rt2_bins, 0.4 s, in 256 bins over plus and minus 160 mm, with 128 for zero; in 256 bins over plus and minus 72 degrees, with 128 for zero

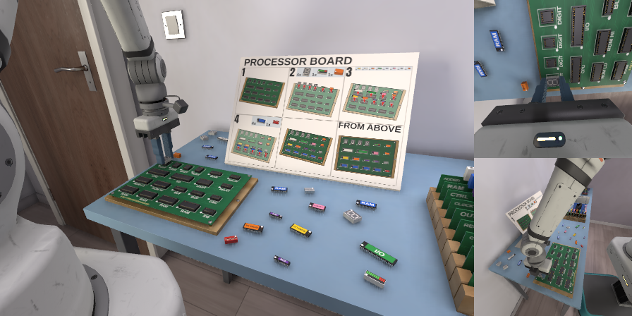R 549 105 40, 0 0 -100, -97 25 0, 24. Base. Camera -12 -221 324, 88 20 -44, 19 -98 -6

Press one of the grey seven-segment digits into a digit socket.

0 128 128 126 128 128 128 255 128 128 128
